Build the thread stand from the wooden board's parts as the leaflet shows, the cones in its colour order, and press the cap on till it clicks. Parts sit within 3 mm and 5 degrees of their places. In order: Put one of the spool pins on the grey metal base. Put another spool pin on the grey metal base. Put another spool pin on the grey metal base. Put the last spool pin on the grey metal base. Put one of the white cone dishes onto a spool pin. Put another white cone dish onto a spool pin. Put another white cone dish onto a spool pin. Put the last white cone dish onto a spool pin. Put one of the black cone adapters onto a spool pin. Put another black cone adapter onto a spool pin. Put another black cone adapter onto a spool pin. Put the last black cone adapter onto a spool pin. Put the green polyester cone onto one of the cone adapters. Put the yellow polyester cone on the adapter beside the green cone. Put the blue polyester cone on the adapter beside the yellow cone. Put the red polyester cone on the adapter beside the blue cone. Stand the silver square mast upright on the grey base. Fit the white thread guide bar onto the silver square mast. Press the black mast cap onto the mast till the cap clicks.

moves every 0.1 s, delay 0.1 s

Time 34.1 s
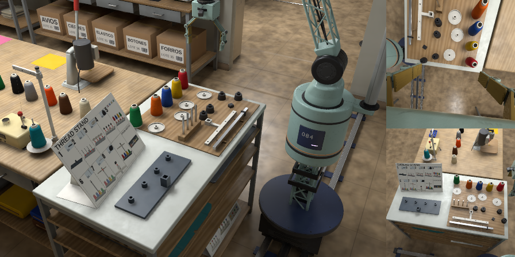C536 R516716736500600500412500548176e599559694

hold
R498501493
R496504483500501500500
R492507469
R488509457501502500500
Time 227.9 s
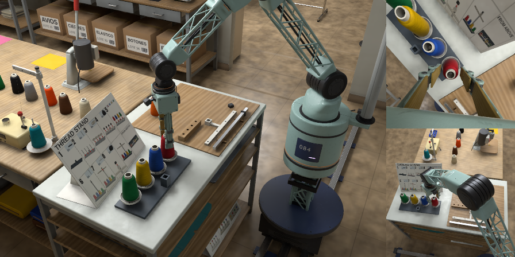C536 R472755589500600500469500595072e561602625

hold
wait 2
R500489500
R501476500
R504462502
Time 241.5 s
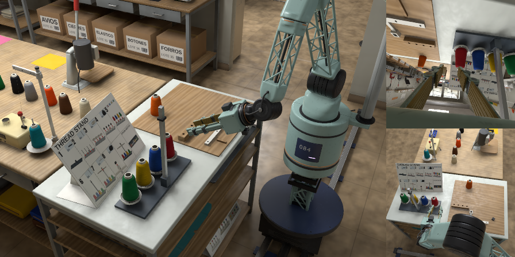C536 R504741592428558538454500411050e602588602

R510507548490502481500
R509507545491501482500
R509506543492501483500
R509506540492501484500
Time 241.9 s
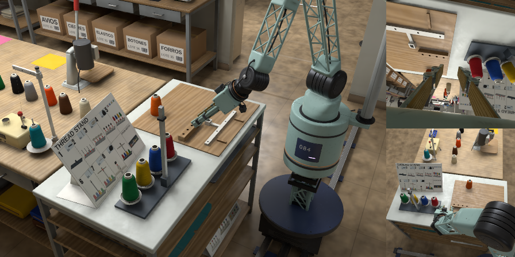C536 R509744612445579529453500412050e606578626

R508506537493501486500
R508505535494501487500
R508505532494501488500
R506505531495501488500
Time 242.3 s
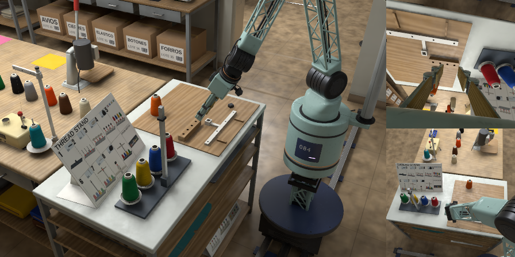C536 R512746628462590520452499412050e607575641

R506505529495501489500
R506505529495501489500
R507504529496501489500
R507505528496500490500
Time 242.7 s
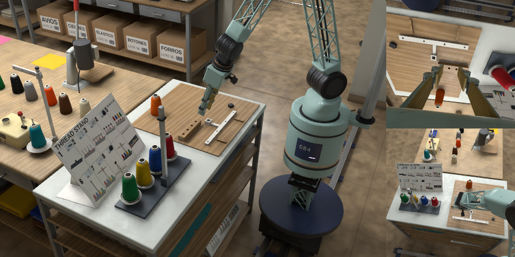C536 R515748641477597512451499413050e605574650

R507508530495500489500
R508514534494501488500
R507521535494501487500
R506531527495500490500
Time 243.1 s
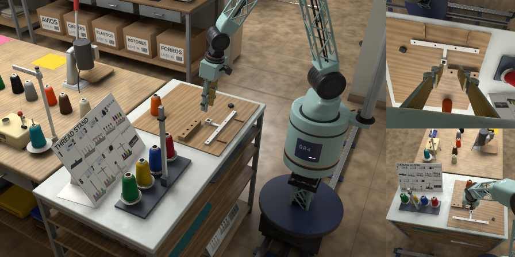C536 R518754655494600502451499413050e596577659

R503539517497500494500
R503533507500500497500
R501520502
R501509499
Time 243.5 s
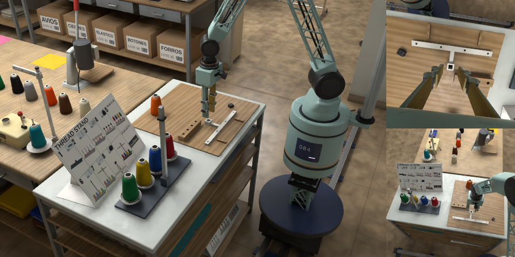C536 R519768660501600499451499413050e582583663

R500505500
hold
hold
hold
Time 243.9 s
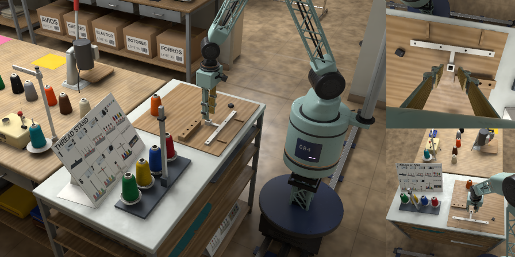C536 R519769660500600500451500413050e581584662

R500507500
R500515500
R500520499
R501519499
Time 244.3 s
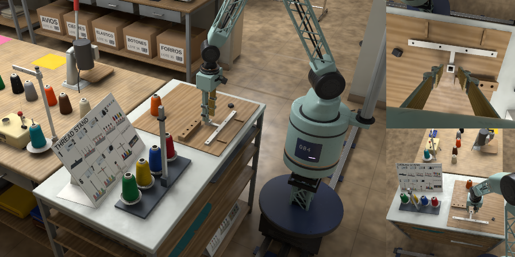C536 R519774660500600500451500413050e576587662

R500515500
R500509501
R500504500
R500502500
